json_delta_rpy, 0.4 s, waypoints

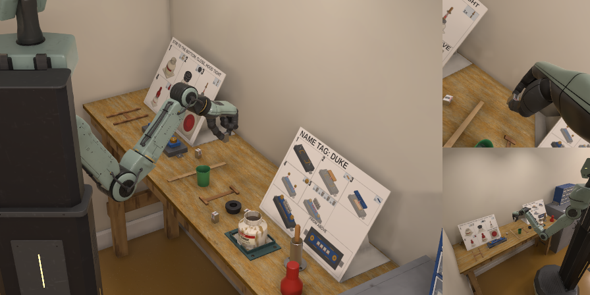R 525 -471 168, 11 -17 -98, 54 -82 21, 5, tips 19 38 148, 21 70 150, 9 54 76, -13 52 68. Base. Camera -1559 -460 1366, 86 0 -52, 0 -100 0

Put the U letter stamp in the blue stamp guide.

{"arm": {"position": {"x": 37.5, "y": 88.0, "z": 14.7}, "rotation": {"roll": 0.7, "pitch": 0.7, "yaw": 0.1}, "grip": 0.00, "thumb": {"thumb_x": 3.0, "thumb_y": 15.0, "thumb_z": -4.0}, "index": {"index_x": 1.8, "index_y": -13.2, "index_z": -4.3}, "middle": {"middle_x": 0.0, "middle_y": -0.9, "middle_z": 0.4}, "ring": {"ring_x": 0.0, "ring_y": 0.1, "ring_z": 0.0}}, "base": {"forward": 0.1, "left": 0.0, "turn_left": 0.0}}
